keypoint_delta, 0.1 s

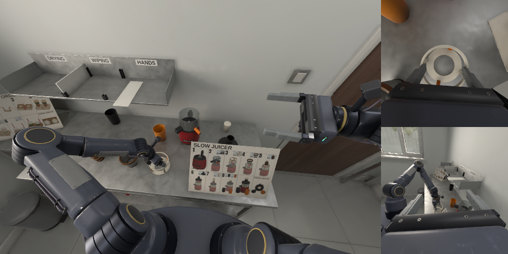R 213 250 271, -92 16 36, 33 -19 92, 110. L -190 746 394, 17 96 21, 78 0 -62, 91. Base. Head 6 48. Camera 1598, 0 75 66, 100 0 0

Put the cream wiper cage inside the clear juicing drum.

R500500500500500500500500500 L502484503506499496493499505 B500500500
